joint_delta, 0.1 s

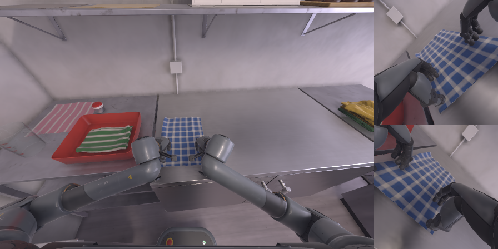R joints 13 34 -47 132 6 -88 51, 447 -68 32, -2 -1 -100, 98 19 -3, 50, tips 17 14 124, 27 80 125, 6 80 125, -16 81 121. L joints 19 51 -52 137 12 -84 65, 444 104 31, -2 1 -100, -99 11 2, 50, tips 17 -14 124, 27 -80 125, 6 -80 124, -16 -80 121. Torso joints 672. Base. Head 0 46. Camera 131 0 558, 70 0 -72, 0 -100 0

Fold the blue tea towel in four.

R496501496491495513501500t500500500i500500500m500501500r500500500 L495499495491492511500500t500499500i500500500m500500500r500500500 E501500
